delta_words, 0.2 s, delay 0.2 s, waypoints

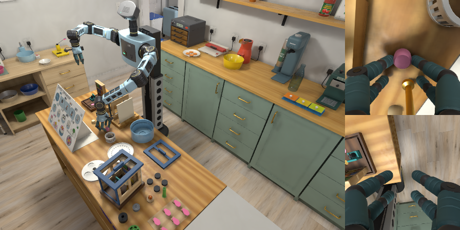R -731 817 1652, 0 100 1, -55 -1 83, 27, tips 19 -22 131, 19 22 131, -19 21 131, -19 -21 131. L -449 1079 1157, 0 100 0, -43 0 -90, 22, tips 19 19 131, 19 -19 132, -19 -31 131, -19 31 131. Base. Camera 1100, 2 63 77, 100 -4 0

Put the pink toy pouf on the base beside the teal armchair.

R right 0 open 1t500500500i500501500m500500500r500500500 L up 37 near 3 tipaway 0 close 15t500492497i500513496m500500500r500500500 B500500500
